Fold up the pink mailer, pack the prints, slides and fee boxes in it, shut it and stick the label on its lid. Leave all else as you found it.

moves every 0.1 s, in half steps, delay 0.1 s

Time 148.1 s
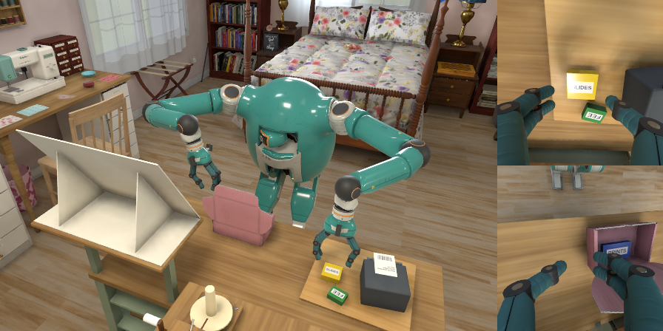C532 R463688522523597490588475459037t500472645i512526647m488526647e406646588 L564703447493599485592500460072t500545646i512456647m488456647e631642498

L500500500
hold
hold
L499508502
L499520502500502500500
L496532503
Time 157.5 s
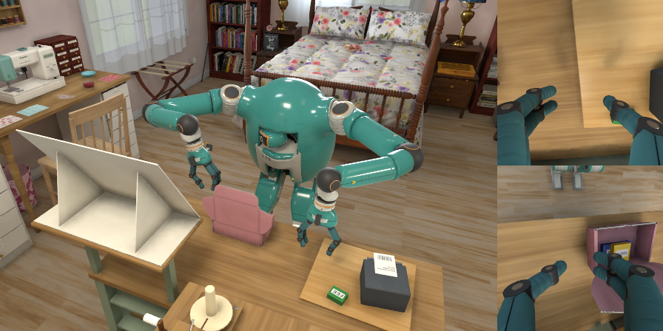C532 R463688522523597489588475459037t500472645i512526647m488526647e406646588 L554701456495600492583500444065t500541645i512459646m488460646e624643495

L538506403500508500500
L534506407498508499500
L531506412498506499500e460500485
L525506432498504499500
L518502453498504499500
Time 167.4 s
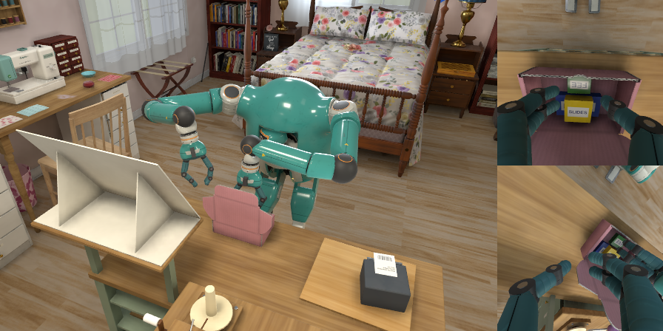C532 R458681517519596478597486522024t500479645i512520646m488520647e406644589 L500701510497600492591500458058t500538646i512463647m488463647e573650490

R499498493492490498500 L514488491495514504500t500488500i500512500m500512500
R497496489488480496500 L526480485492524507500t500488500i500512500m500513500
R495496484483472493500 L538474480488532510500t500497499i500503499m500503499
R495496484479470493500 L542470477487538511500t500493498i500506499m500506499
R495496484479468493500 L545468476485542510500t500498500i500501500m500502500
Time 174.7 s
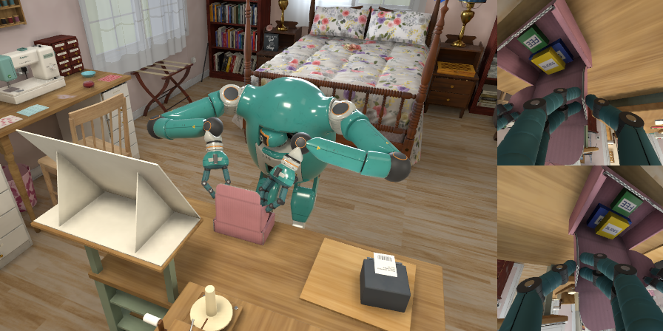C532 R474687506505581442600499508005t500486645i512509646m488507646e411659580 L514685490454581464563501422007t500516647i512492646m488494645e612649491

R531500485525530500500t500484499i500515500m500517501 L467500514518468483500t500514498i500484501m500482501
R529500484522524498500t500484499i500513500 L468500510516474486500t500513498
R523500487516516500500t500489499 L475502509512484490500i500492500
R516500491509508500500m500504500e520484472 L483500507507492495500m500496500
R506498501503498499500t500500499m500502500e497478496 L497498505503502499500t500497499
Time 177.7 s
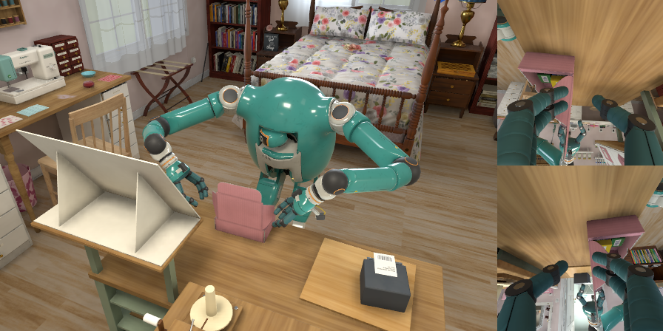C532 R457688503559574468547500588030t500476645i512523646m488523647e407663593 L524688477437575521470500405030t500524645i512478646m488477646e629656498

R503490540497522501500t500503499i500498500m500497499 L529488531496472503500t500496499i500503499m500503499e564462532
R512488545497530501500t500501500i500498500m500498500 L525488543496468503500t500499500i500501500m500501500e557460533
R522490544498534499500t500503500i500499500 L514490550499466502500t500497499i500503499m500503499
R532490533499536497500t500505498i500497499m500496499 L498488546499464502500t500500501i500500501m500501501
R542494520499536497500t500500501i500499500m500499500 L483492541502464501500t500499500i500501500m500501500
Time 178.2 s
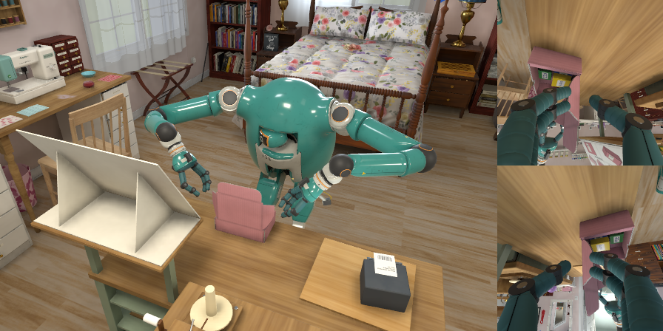C532 R459686512550574455565503576025t500479645i512521646m488520646e403659607 L530685485433574502494497400025t500521645i512480646m488479646e641648505

R540498501501530498500t500499501 L470498527502468501500t500496499i500503499m500503499
R535502485501526498500i500500501m500502501 L464504512502474501500t500500501i500500501m500501500
R527508476501518498500t500499500 L464506499502480501500t500501501i500499501m500500501
R517510473501510498500m500501500 L469508490502488501500
R510506478500506500500 L478508490500494500500
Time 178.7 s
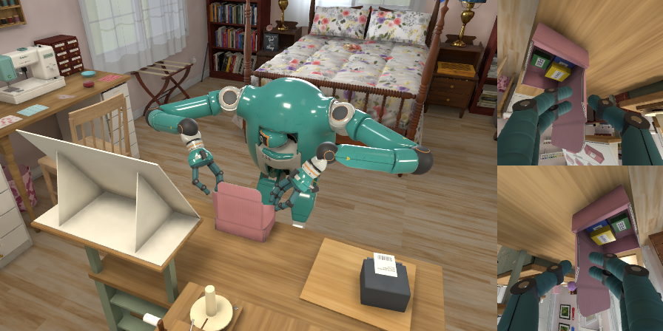C532 R469686511536573443583502556023t500479646i512520647m488520647e404659604 L523685491434574484521498402023t500520645i512481647m488481646e636650501

R505504487 L487504495
R503502495 L495500497
R501502498 L498502499
hold
hold
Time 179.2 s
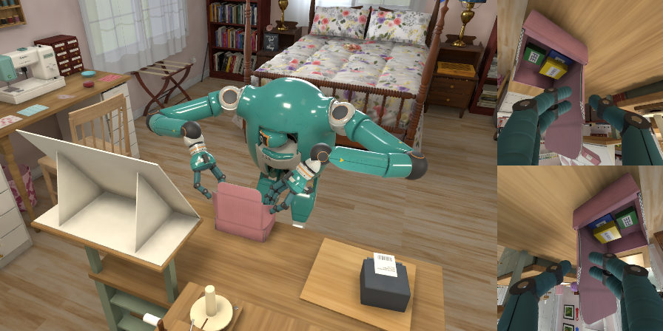C532 R470687508535573442585502553024t500479645i512520647m488520646e405661600 L519686490435573482524498403024t500521646i512480647m488480647e632653499

Rt500504500i500496500m500496500 Lt500495500i500505500m500505500
Rt500505500i500495500 Li500506500m500506500
Rt500505500i500495500m500496500 Lt500495500i500506500m500506500
Rt500505500i500495500m500495500 Lt500495500i500506500m500506500
Rt500505500i500495500 Lt500495500i500506500m500506500
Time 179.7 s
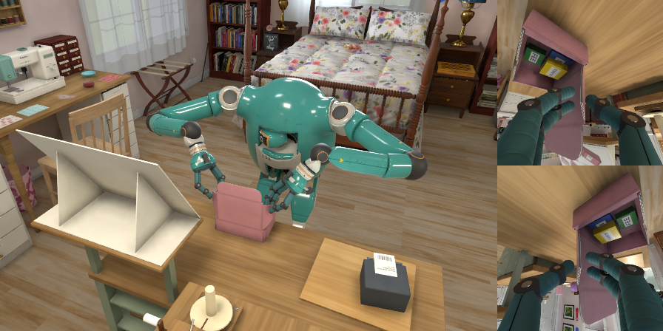C532 R470687508535573442585502553015t500484645i512515647m488516646e405661600 L519686490435574482524498403013t500516646i512486647m488486647e632653499

Rt500505500i500495500m500495500 L500498500t500495500i500506500m500506500
Rt500505500i500495500m500495500 Lt500499500i500506500m500506500
Rt500505500i500494500m500495500 Lt500499499i500503499m500503499
Rt500500499i500494500m500495500 Lt500496498i500503498m500502498
Rt500499500i500499500m500495500 Lt500491496i500505497m500504497
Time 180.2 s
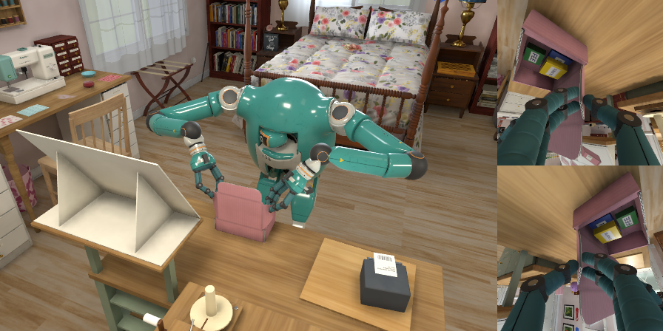C532 R470687508535573442585502553002t500490646i512509647m488509647e405661600 L519686490435574482524498403003t500512646i512492647m488493647e632653499

Rt500501499i500498499m500498500 Lt500488495i500507497m500506497
Rt500507498i500496498m500498499 Lt500490496i500507497
Rt500511496i500493497m500496497
Rt500513495i500491496m500494497 Li500508497
Rt500511495
L499500502
hold
R500500500501500498500 L501502503
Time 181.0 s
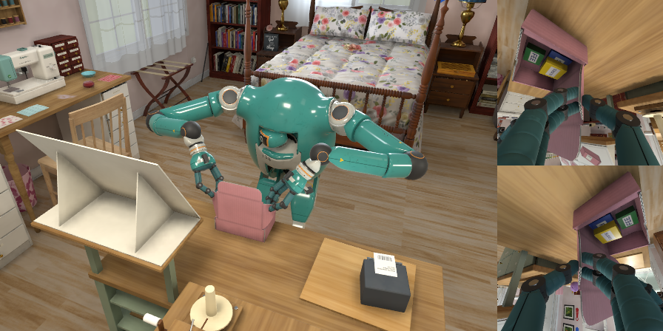C532 R470687508535573442585502553000t500491645i512507647m488506646e405661600 L519686490435574482524498403000t500509645i512493646m488495645e632653499

hold
L499500502
R499498497500502500500 L498500504500498500500
R500500496502508501500 L496500503501492498500
R503500495504516502500 L494500499502486496500
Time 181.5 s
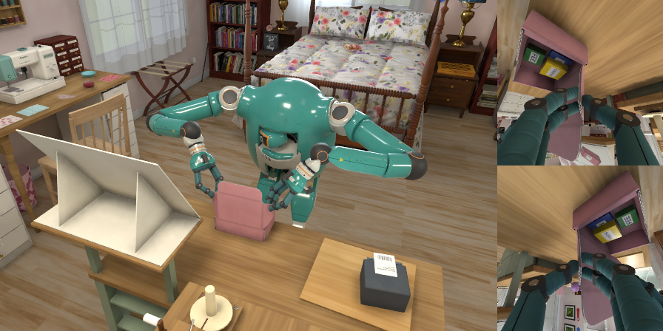C532 R470687508534574442585501552000t500491645i512507647m488506646e405661600 L519686490435574481525498403000t500509645i512492646m488495645e632653499

R506500492506524501500 L489500494503478495500
R508500489508530502500 L486500492504472493500
R509500487508534502500 L482500491506468494500
R508500484508536502500 L482500488506466494500
R509502482511538501500 L482500488504464493500
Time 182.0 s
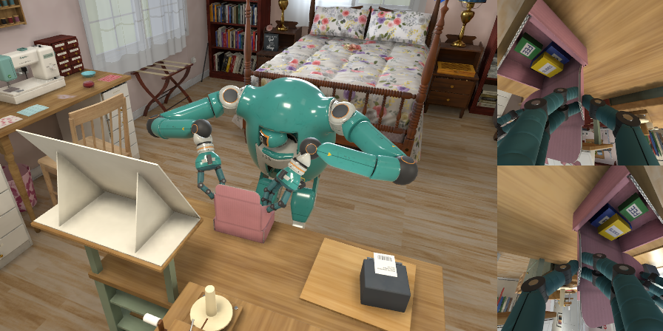C532 R471687504515578439597501525000t500491645i512507647m488505646e409662588 L516686488447578468550500414000t500510645i512492646m488495645e620655494

R509502482511536501500 L481500490504466493500
R509504482509534500500 L480502487506468494500
R509504482509532500500 L482502488506470494500
R508504486507524499500 L484502492505476496500
R506504489504516500500 L489502494503486499500
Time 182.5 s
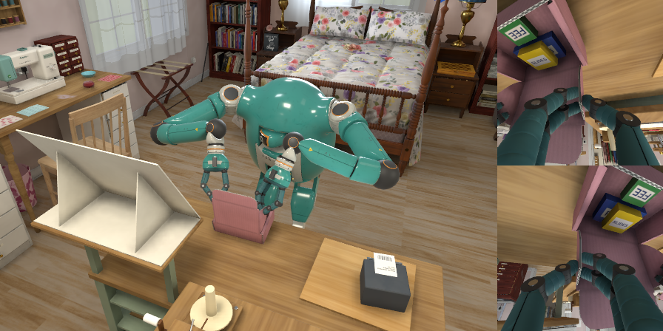C532 R472686500497582443600500496000t500491645i512507647m488505645e415663575 L512685485461582459572499430000t500510645i512492646m488496645e607656490

L493504496501494498500
L496504498
L498502499500500500500
Rm500497498
hold
hold
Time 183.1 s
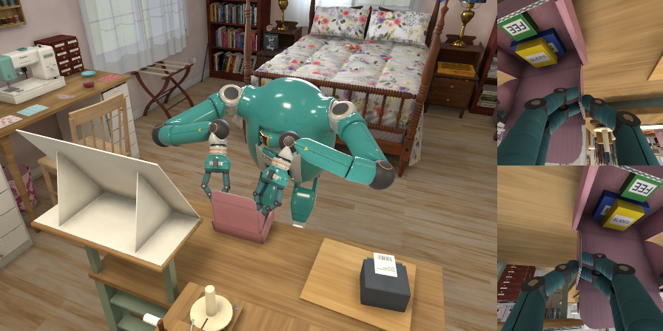C532 R472686500494583444600501490000t500491645i512507647m488505645e417663572 L512685485463583458575499434000t500510645i512492646m488496645e603656490

R503504499500500500500
hold
R503502499 L496500498497500501500
R503500499497498501500 L496498498495500502500
R503500499492498502500 L497498501494502503500
R501500498491500504500 L499498502491502504500
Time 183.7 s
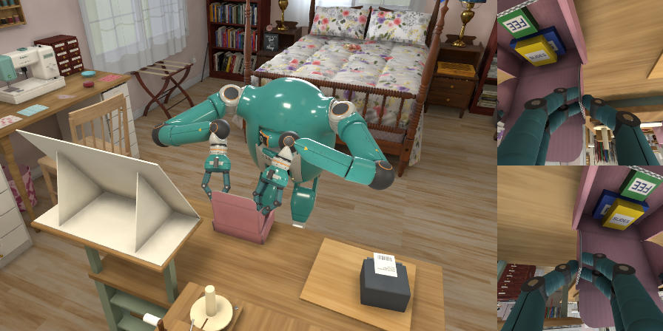C532 R472686500493582443600501490000t500491645i512507647m488505645e417663572 L511685484463582456575498434000t500510645i512492646m488496645e603656490

R501500498489500503500 L498498499488500505500
R503500499488498505500 L498500499488500505500
R502502501488498505500 L497502501488502505500
R502502501488500505500 L497500501488502505500
R503502499491500504500 L499500502491500504500
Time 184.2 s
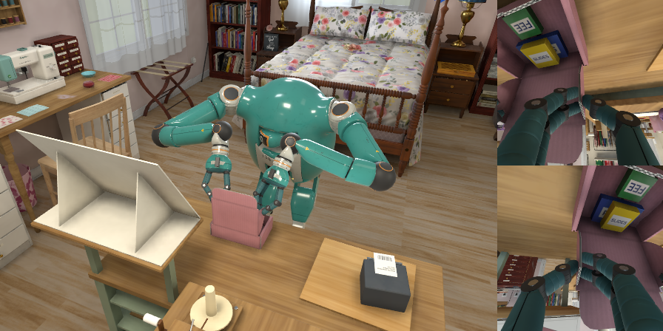C532 R472686499490575434599504490000t500491645i512508647m488505645e416664574 L511685484459575448575495434000t500510645i512492647m488496645e604657490

R503502499494498503500 L500502500494500503500
R501504498497498501500 L498504499
R500506500 L497504501498502499500
L497504501
R503504499
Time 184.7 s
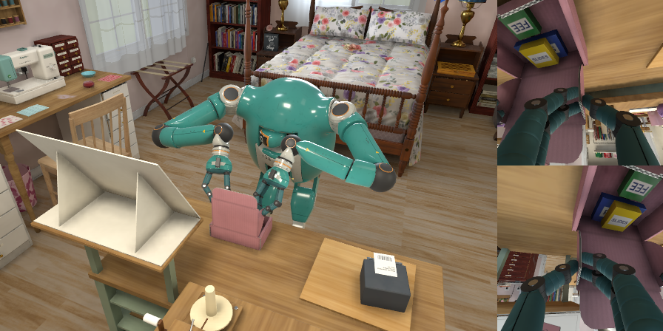C532 R472687499489572432599505490000t500491645i512507647m488505645e416666575 L511686484458572445575493434000t500510645i512492647m488496645e605658490

hold
Ri500490496m500498499
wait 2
Rt500506498i500495498m500499500 L497500501502500501500t500495498i500504498m500502499
R504500500503500499500t500500499i500499500m500499500 Lt500499500i500501500m500501500
R506500501504500497500t500498500i500502500m500501500 L496500507504498500500t500501500i500498500m500498500
R511500501505502496500t500498500i500503500m500503500 L494498511507494499500t500502500i500497500m500497500
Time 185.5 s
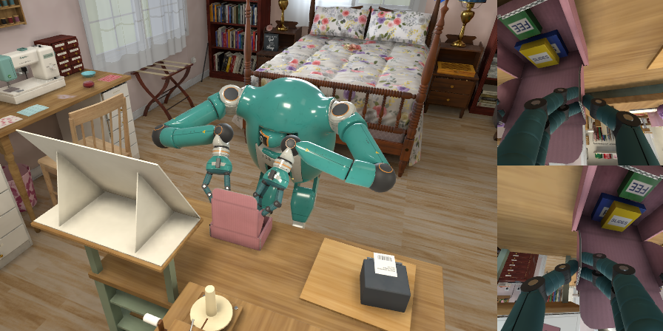C532 R472687499489573432599505489000t500490646i512508647m488505645e416666574 L511686484458573445576494435000t500511646i512492647m488496645e605659490

R516500500510504494500t500498500i500505500m500505500 L488500514512492499500t500503499i500496500m500495500
R520500497514504491500t500494500i500509500m500509501 L483500516515490497500t500507499i500491500m500490501
R522498493515506492500t500490499i500511500m500512501 L477500513516490495500t500509499i500489500m500487502
R522498489518506496500t500491499m500510501 L475500509515492492500t500508499
R521500486518504496500t500494498m500507500 L477500506516494491500m500493501
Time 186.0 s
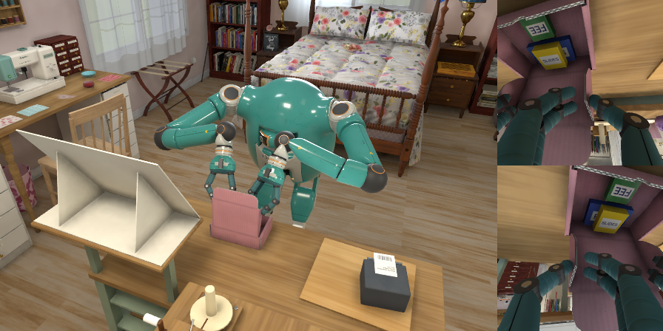C532 R476687499491579439599501485018t500479646i512516647m488514646e420665569 L508686487464579450580499441021t500523646i512484647m488487646e596659489

R521502486516504495500m500504500 L478500504514496491500m500496500
R515500490513502498500t500502498 L481500501510498494500t500497499
R510500494509500500500t500504499 L488500501507500495500t500495499
R509500496t500505500 L489500503t500494499
Rt500506500m500505501 Lt500493499m500495501
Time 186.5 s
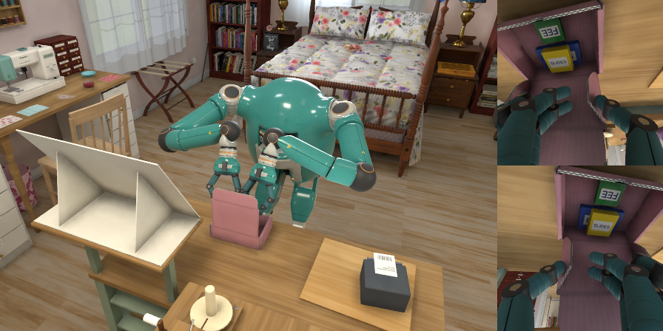C532 R479686496490586451598501482031t500471645i512521647m488517646e426663561 L504686488472586458583499444031t500529646i512479647m488483646e588657489

Rt500507500 Lt500492499
R508502498500500500500t500507499m500507501 L494500503500500500500t500492499m500492501
Rt500507499m500508501 Lm500492501
Rt500507499m500509501 Lt500494499m500491501
Rt500507499m500509501 Lm500491501
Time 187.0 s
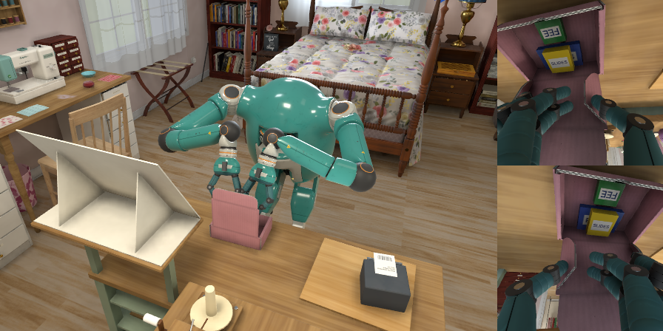C532 R479687496491586450598500482027t500475645i512521647m488517646e426663561 L504686488472586458583500444026t500524645i512479647m488483646e588657489

Rm500509501 Lm500490501
Rm500509501
Rm500509501 Lm500490501
Rm500509501 Lm500490500
R508500502502496501500 L494500506498504499500m500490500
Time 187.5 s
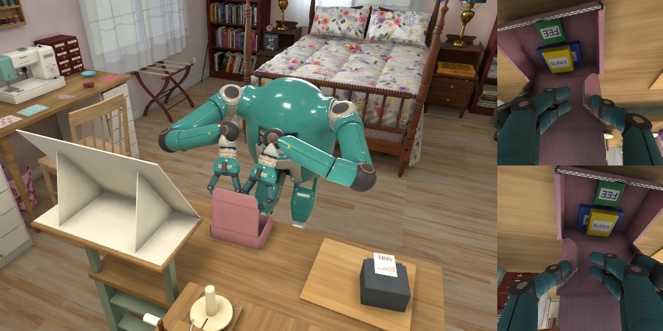C532 R479687496491586450598500482025t500478645i512521647m488520647e425663562 L504686488472586458583500444025t500522645i512479647m488481647e589657489

R503500506499490502500m500509500 L501498507498508499500t500498499m500490500
R497500510496480503500t500502500 L510498507496518500500
R487498516495470504500 L519498508495526502500
R482498517494462503500m500499500 L526498503495534502500t500499500m500501500
R480496516492458502500m500494500 L528498499495540502500m500506500
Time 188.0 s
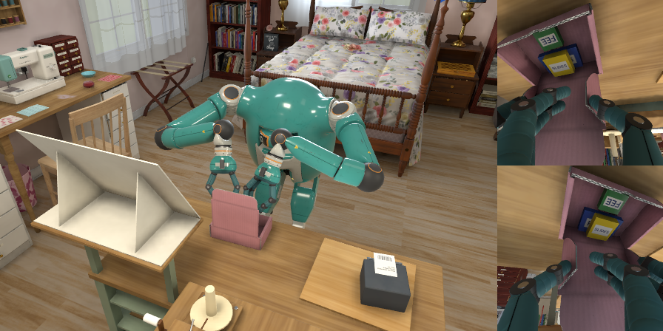C532 R478686499500585447600500500028t500479646i512521647m488528647e421663567 L507686490464585461573499431030t500521645i512479647m488471647e595657489

R477496513492456502500t500501500 L525496495494542503500m500507500
R478496511491456500500t500500499m500495499 L522496496495544504500t500501500
R480498508492456498500t500499499 L522498493497546505500m500503500
R478498507492456498500m500499500 L521498491496544507500
R473496508492458498500t500499500 L525498486496542507500
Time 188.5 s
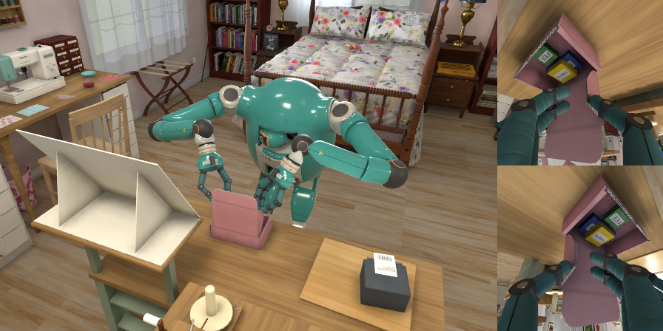C532 R473686502523581446591502541025t500479645i512521647m488521646e411662583 L513685489447581476539498408027t500522645i512479647m488478647e614656492

R464494512492460498500 L534496487497540505500t500501500
R451492515494462499500 L544494481497538505500t500500501
R441492514495464497500 L553492474497536505500
R442498503495464497500 L547498464499536506500t500499500
R449506489495462497500 L532506458500538504500
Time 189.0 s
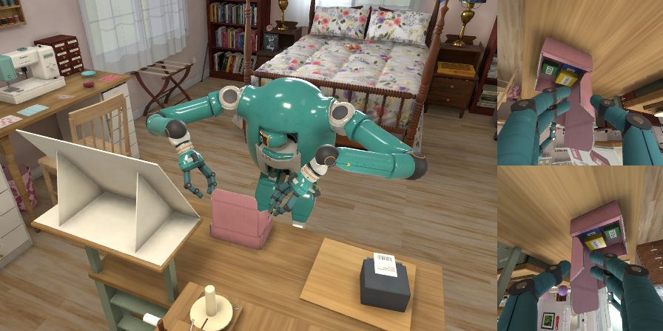C532 R460684505546577455568502573026t500478645i512521647m488521647e405660598 L525683482436577497501497400027t500523646i512479647m488479647e634652500

R465516472496462498500 L508516455500540504500
R483522459496464498500 L486522458500538504500
R496522461496472498500 L478522470501528503500
R502514471498482499500 L480514482499518502500
R503506486500490500500 L489506492499510502500
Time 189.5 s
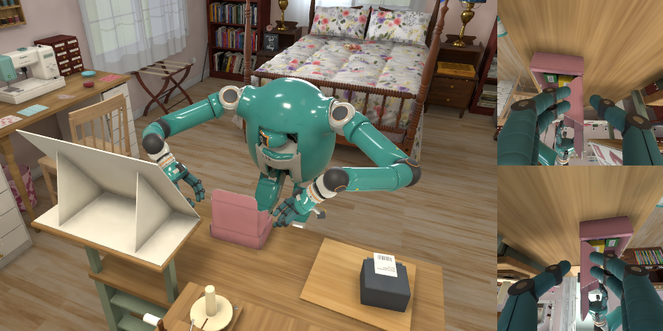C532 R455688498559574468545503589026t500478645i512521647m488521647e409665589 L523687474435574516473498404026t500522645i512479647m488479647e627658498

R503502495
L500502500
hold
Rt500498501i500502500m500501500 Lt500502500i500498500m500498500
R503502499500498500500t500495501i500505500m500505500 L497500501500502500500t500505500i500495500m500495500
R509502496500494500500 L492500502501506498500
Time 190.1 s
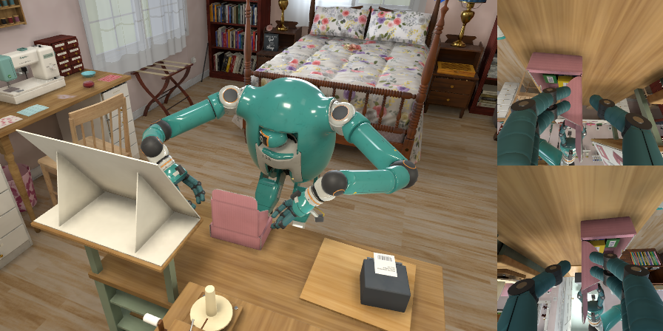C532 R456688497560574470543503590026t500478645i512521647m488522647e410665586 L522688473435574518470497405027t500522645i512479647m488479647e625660497

R520502492503490499500 L482500504503510499500e476496489
R529504488504484497500m500501500 L475500505503514499500
R534504487503480499500 L470500509504518497500
R539504487503478499500 L467502512504522497500
R538500484503476499500 L463500510501524498500
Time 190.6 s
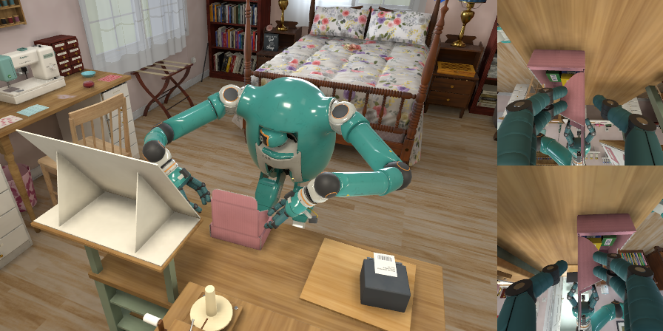C532 R462689495563574478532500595035t500474646i512526647m488526647e414666579 L517688475439574527460500408036t500527645i512474647m488474647e618660494

R534500482500476500500 L464500508500522500500
R528500486500482500500 L469500506500518500500
R519500490500488500500 L478500504500514500500
R511500492499492502500 L487500502
hold
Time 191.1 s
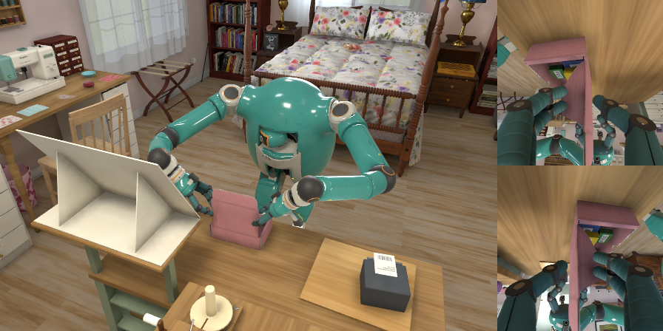C532 R469689491567574491513499599035t500474646i512526647m488526647e421665568 L509688477445574538443501418036t500527645i512474647m488474647e604661491

L500500500
R500500500
Rt500503500i500497500 Lt500499500i500502500
R500500500500502500500t500506500i500494500 Lt500495500i500505500
R502500501 L499500502i500505500
R504500502500504500500t500506500i500494500 L497502505500498500500t500495500i500505500
